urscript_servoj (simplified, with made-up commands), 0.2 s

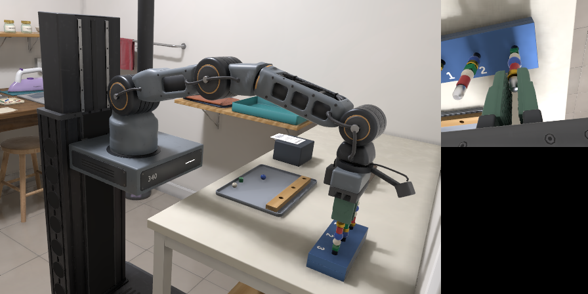R joints 4 66 36 0 78 -4, 694 -45 128, -1 0 -100, 0 -100 0, 11. Torso joints 495. Base. Camera 829 -760 477, -50 81 -32, 84 54 8
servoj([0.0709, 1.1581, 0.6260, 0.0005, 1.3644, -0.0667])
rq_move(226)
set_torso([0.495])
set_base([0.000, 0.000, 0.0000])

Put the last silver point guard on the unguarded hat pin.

rq_move(185)
set_base([0.000, 0.000, -0.0003])
